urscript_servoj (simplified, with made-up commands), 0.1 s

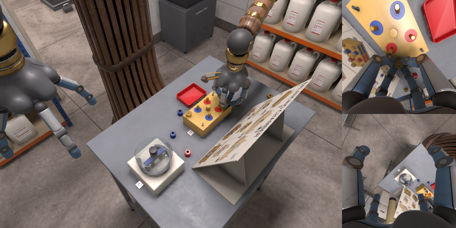R joints 107 106 -84 117 107 -88 -73, 412 -628 372, 0 0 -100, 10 99 0, 195, tips 0 -110 179, 109 0 179, 0 109 179, -109 0 179. L joints 16 90 -111 101 -94 69 -88, 597 -55 84, 0 0 -100, -99 -11 0, 20, tips 0 20 178, 20 -1 179, 0 -20 179, -20 0 179. Torso joints 404. Base. Camera 868 -687 816, -43 46 -78, 76 65 -5
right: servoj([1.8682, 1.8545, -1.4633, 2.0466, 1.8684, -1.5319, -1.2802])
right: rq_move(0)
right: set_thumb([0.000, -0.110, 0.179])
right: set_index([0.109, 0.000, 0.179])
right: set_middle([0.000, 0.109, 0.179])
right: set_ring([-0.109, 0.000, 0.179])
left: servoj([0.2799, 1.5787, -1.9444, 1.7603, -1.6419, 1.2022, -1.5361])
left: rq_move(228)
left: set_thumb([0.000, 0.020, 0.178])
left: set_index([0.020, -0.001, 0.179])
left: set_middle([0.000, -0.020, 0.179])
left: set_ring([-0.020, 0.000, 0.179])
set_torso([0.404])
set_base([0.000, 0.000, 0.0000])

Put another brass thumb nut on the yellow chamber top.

left: servoj([0.2804, 1.5788, -1.9443, 1.7612, -1.6409, 1.2028, -1.5312])
left: rq_move(225)
left: set_thumb([0.000, 0.022, 0.178])
left: set_index([0.022, -0.001, 0.179])
left: set_middle([0.000, -0.022, 0.179])
left: set_ring([-0.020, 0.001, 0.179])
set_base([0.000, 0.000, -0.0004])
